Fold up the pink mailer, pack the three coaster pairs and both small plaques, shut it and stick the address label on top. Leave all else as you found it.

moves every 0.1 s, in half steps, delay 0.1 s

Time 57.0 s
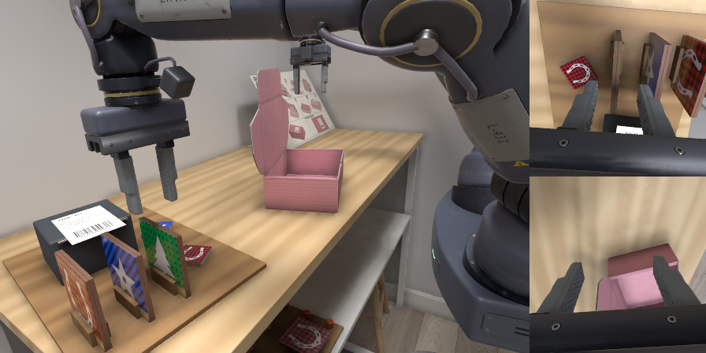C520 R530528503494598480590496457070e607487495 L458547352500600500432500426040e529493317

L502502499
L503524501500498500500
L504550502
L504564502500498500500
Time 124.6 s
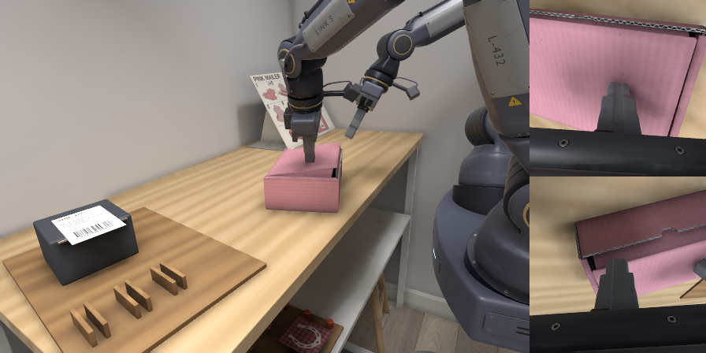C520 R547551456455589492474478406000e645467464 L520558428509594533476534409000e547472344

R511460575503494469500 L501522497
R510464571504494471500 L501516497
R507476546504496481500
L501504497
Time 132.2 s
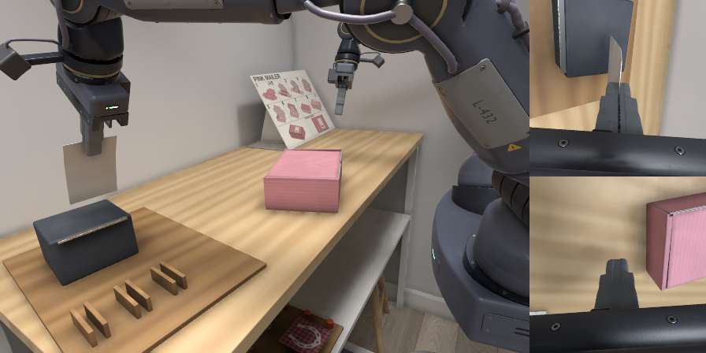C520 R548543490480595477475473407000e629468470 L434530377460585535437447556000e530486329

L582498560500484500500
L585498563500486500500
L584498559500486500500
L581498561500486500500
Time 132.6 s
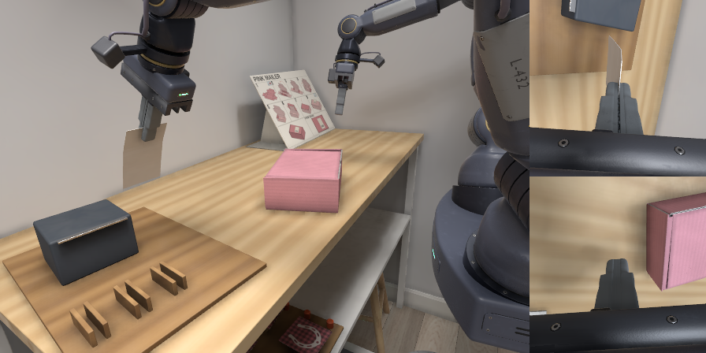C520 R548543490480595477475473407000e629468471 L448530388457585531432447550000e540478329

L582500560500484500500
L582500560501484497500
L582498560502484499500
L582498560500486500500
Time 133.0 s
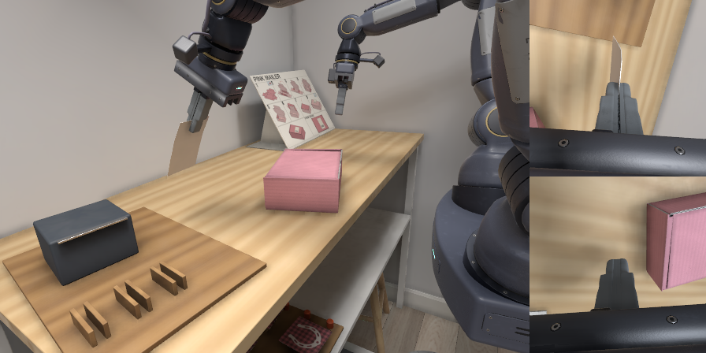C520 R548543490480595477475473407000e629468471 L467530402453585526426447541000e550471333

L584498561500486500500
L581498558499484498500
L584498561499484498500
L581500561500484500500
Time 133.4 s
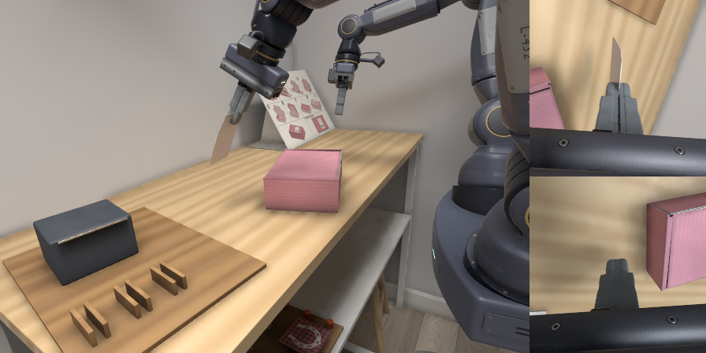C520 R548543490480595477475473407000e629468471 L484530415451585520422447533000e554469338

L584500561502484499500
L582500560502486499500
L584500561500486500500
L582500560500488500500
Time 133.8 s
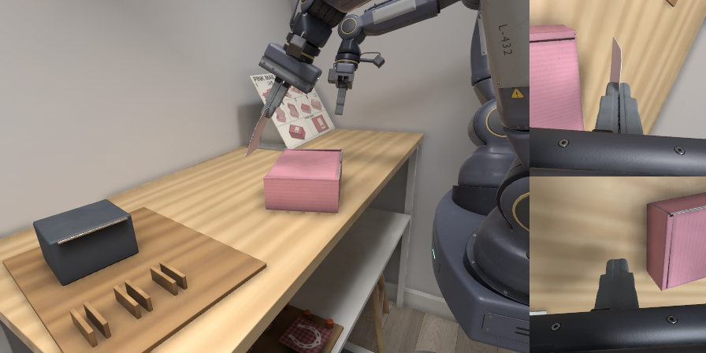C520 R548543490480595477475473407000e629468471 L501530429449585515419447524000e555468346

L581502558500492500500
L580512552
L567540537
L552566515
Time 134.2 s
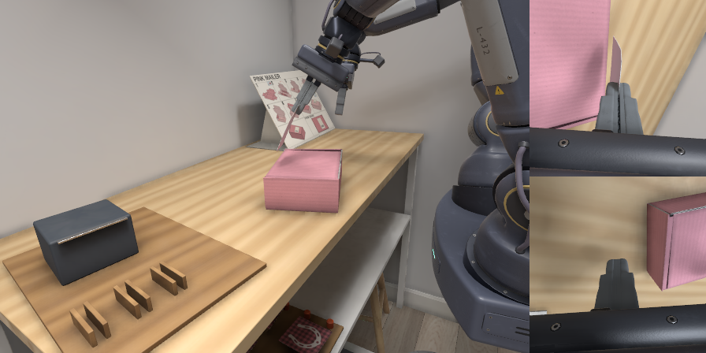C520 R548543490480595477475473407000e629468471 L515532439448585513418447521000e555468354

L542572501e492504517
L538564491
L534558489
L529554490
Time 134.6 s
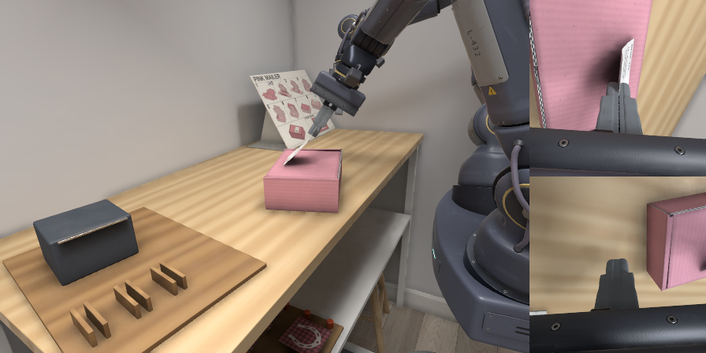C520 R548543490480595477475473407000e629468471 L524548439448585513418447521000e555469359

L522546492
L517542493
L511524495
L505506497
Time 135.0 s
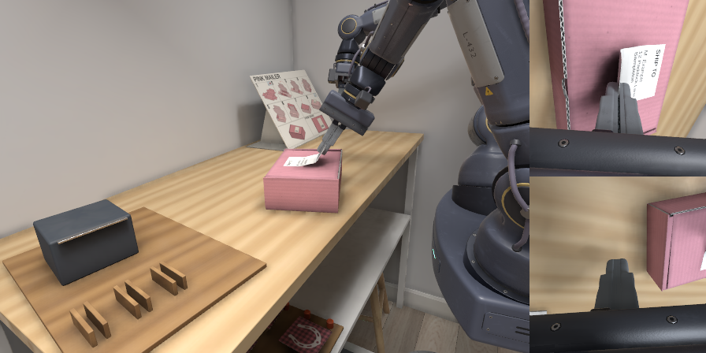C520 R548543490480595477475473407000e629468471 L527557438448585513418447521000e555469362

hold
hold
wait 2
L499498498
hold
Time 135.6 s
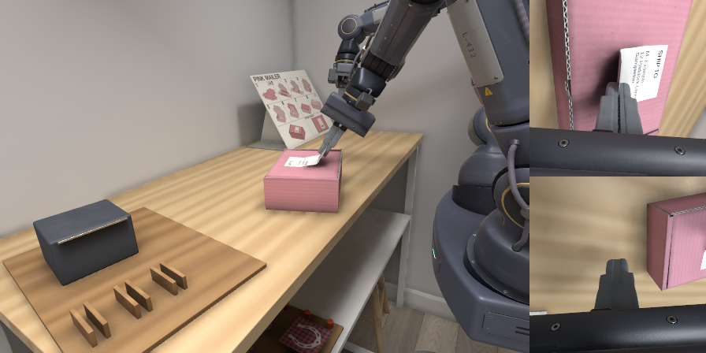C520 R548543490480595477475473407000e629468471 L528557438448585513418447521000e555469362

hold
hold
L502498496500500500515
hold
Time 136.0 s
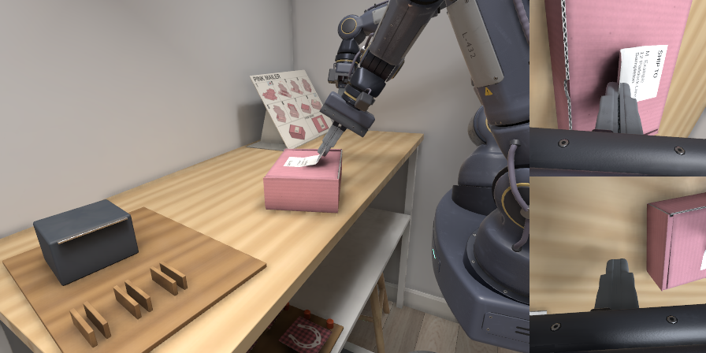C520 R548543490480595477475473407000e629468471 L527557438448585513418447521000e555469362

hold
hold
hold
hold
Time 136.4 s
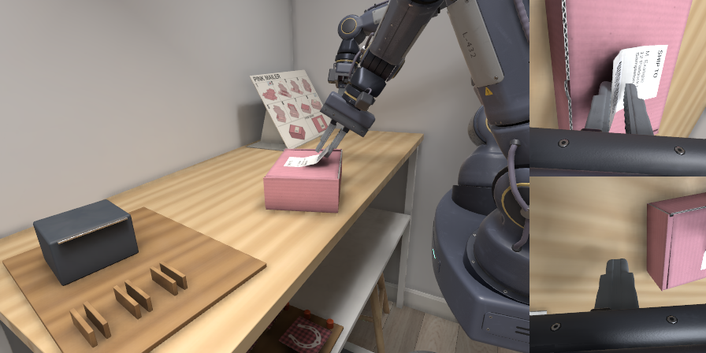C520 R548543490480595477475473407000e629468471 L527556438449585513418447521015e555469362

L503496498
L523488491
L544474482
L551458458
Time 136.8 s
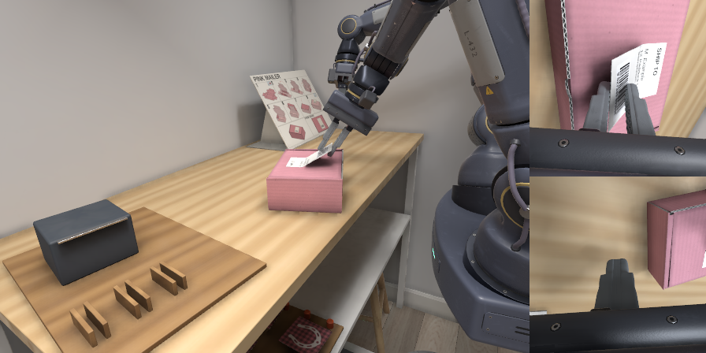C520 R548543490480595477475473407000e629468471 L532554437448585513418447521015e557468360

R497498492500500500530 L544450433500500500540
R477500467505500497500 L522456412500500500540
R455504439510498493500 L504470403500500500540
R444508422510498490500 L490480393500500500540
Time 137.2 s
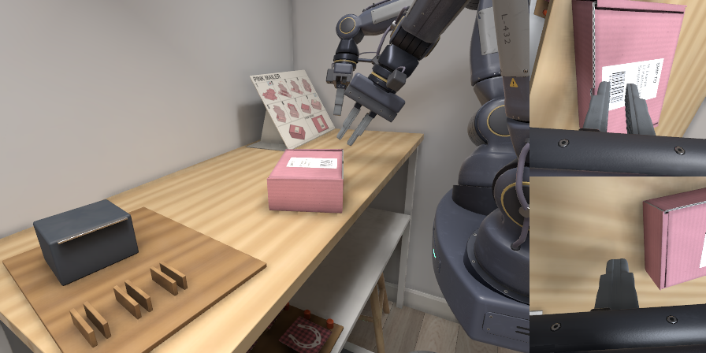C520 R544543484482596480475476406012e626468471 L537546421448584513418447521029e564465341

R441506422510498490500 L485486394500500500531
R442506423510500490500 L483488395
R444508422512498492500 L482488396
R447512423512498492500 L482488396
